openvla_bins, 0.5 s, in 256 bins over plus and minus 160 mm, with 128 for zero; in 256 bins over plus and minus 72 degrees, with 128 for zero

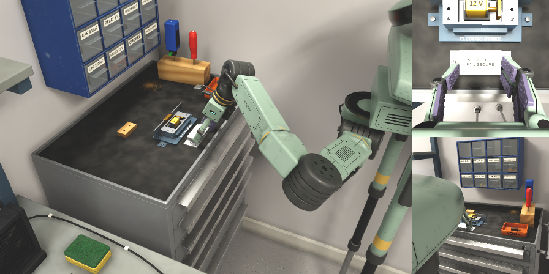R -9 -20 1179, -38 60 70, 42 -56 71, 71. Base. Camera 734, 0 -79 -61

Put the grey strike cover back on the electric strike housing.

119 98 110 128 128 128 131 128 128 128
